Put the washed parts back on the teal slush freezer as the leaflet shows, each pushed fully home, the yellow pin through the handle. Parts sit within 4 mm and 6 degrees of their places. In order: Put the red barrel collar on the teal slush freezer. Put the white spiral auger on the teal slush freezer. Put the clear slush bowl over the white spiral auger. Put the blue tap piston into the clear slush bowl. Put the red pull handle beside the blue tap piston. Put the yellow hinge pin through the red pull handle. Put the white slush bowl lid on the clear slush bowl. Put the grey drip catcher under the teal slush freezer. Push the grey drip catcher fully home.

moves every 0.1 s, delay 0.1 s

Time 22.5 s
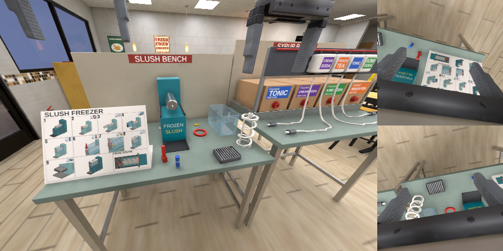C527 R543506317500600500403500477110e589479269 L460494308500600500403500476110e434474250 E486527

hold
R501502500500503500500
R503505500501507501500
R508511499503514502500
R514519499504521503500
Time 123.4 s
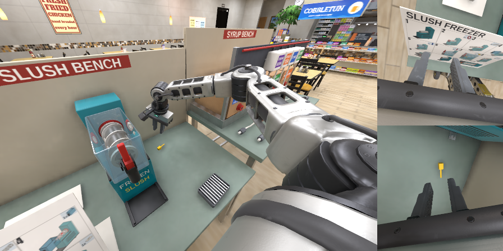C537 R463602370478596516413473541027e542533338 L382556218487594532578490562038e406537138 E461537

R495555514500511506500
R496543508500507504500
R497529504500503502500
R498514502501501501500
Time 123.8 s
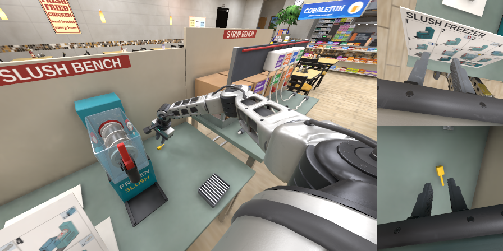C537 R461625376473594519423467554027e537545337 L382556218487594532578490562038e406537138 E461537

hold
hold
hold
R498503500
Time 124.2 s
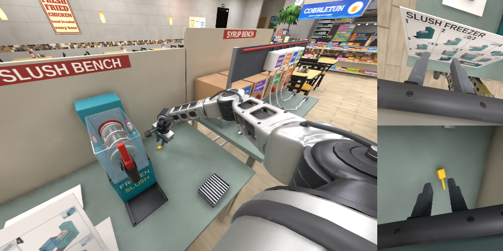C537 R461628377472594520424466555027e536547337 L382556218487594532578490562038e406537138 E461537

R496508501
R494516503
R493521504
R493523505
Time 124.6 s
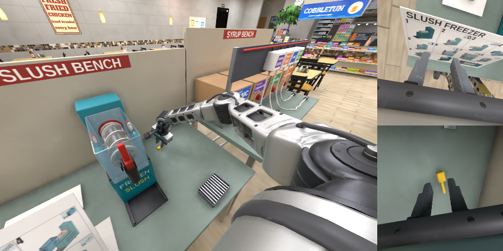C537 R459633377472594520424466555027e533550336 L382556218487594532578490562038e406537138 E461537

R493522505
R495517503
R497511502
R498505501
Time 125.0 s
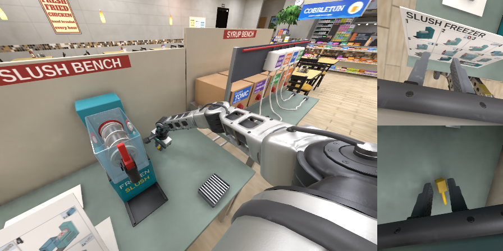C537 R456641379472594520424466555027e526556333 L382556218487594532578490562038e406537138 E461537

hold
hold
hold
R500500501500500500473
hold
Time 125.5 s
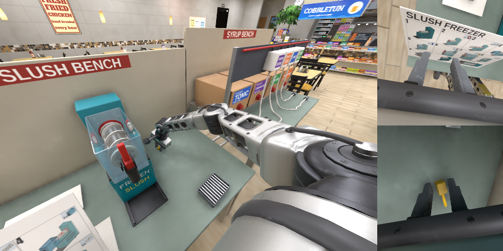C537 R456642379472594520424466555026e525558333 L382556218487594532578490562038e406537138 E461537

hold
hold
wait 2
R502496498
R504488497
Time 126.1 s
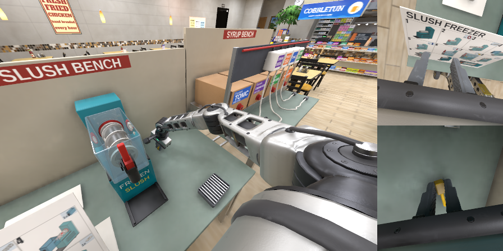C537 R456642380472594520424466555016e525557333 L382556218487594532578490562038e406537138 E461537

R507476495
R509464494e521472511
R506451496
R502442498
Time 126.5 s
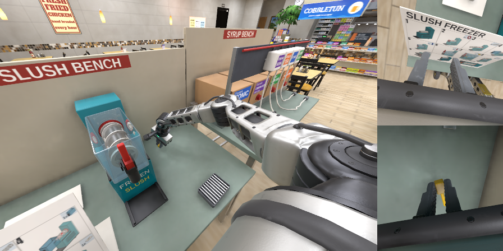C537 R459632378472594521424465555015e532550336 L382556218487594532577490562038e406537138 E461537

R500438499
R500437500
R500437500
R499440500
